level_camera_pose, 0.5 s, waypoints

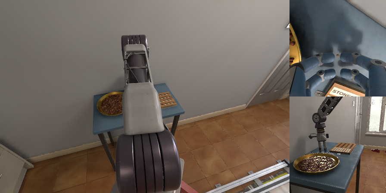R -65 698 809, 5 100 -4, 69 -1 72, 9, tips 18 -13 130, 18 12 131, -18 12 130, -18 -12 130. Head -69 42. Camera 707, 0 66 75, 100 0 0
R484674452505600496569499572009t500500500i500500500m500500500r500500500 E500500

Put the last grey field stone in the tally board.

R482674451501600495600499508009i500499500
